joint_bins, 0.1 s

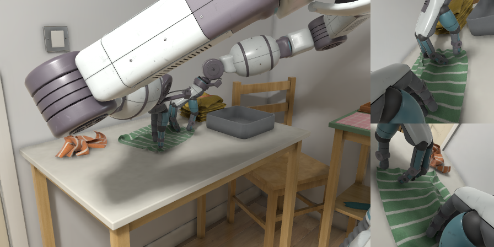R joints 71 53 -80 95 73 -37 -9, 691 -212 24, 0 0 -100, 66 75 0, 23, tips 21 36 153, 30 80 155, 6 80 154. L joints 69 34 -81 102 38 -51 33, 647 -33 33, 1 -1 -100, -75 66 -1, 35, tips 21 -30 153, 30 -85 155, 6 -86 154. Torso joints 526. Camera -117 753 439, 61 -73 -30, -77 -64 0

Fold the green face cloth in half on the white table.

128 129 128 128 128 128 127 62 128 127 128 128 128 128 128 129 128 128 128 128 128 128 128 128 75 128 128 128 128 128 128 128 128 128 128
